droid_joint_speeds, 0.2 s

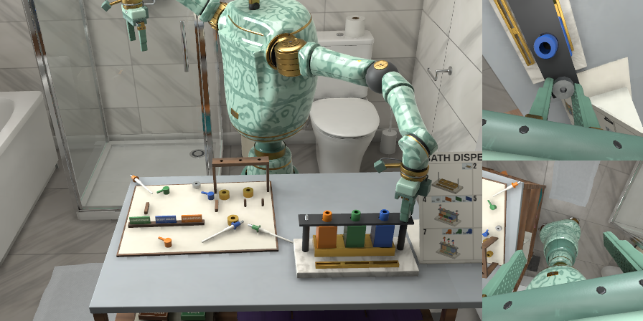R joints 135 27 -102 90 -96 119 -159, 443 -118 419, -1 0 -100, 0 -100 0, 110. L joints 87 116 -101 56 -103 92 -151, 50 797 145, 0 0 -100, -88 -48 0, 27. Torso joints 360. Base. Camera 945 1614 1032, -38 -76 -53, -88 47 -3

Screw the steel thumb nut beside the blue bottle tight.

[0.00, 0.00, 0.00, 0.00, 0.00, 0.00, 0.00, 0.00, 0.12, 0.05, 0.02, 0.10, -0.14, 0.05, 2.09, 0.63, -0.001, 0.000, 0.000, 0.00]
